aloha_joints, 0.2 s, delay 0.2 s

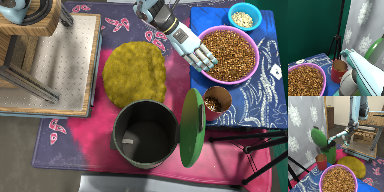R joints 6 44 8 136 29 -56 31, 824 -98 507, 51 17 -85, 57 -81 18, 96, tips 15 -37 106, 21 130 107, 4 131 108, -13 131 105, -30 124 85. Torso joints 276. Camera 665 -537 1235, -3 33 -94, 100 6 -1
[0.104, 0.759, 0.147, 2.368, 0.511, -0.985, 0.535, 1.00, 0.015, -0.037, 0.106, 0.021, 0.130, 0.107, 0.004, 0.131, 0.108, -0.013, 0.131, 0.105, -0.030, 0.124, 0.085, 0.276]

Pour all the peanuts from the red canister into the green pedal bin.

[0.034, 1.014, 0.187, 2.274, 0.710, -1.361, 0.796, 1.00, 0.015, -0.036, 0.106, 0.021, 0.130, 0.108, 0.004, 0.131, 0.109, -0.013, 0.131, 0.105, -0.031, 0.125, 0.083, 0.276]
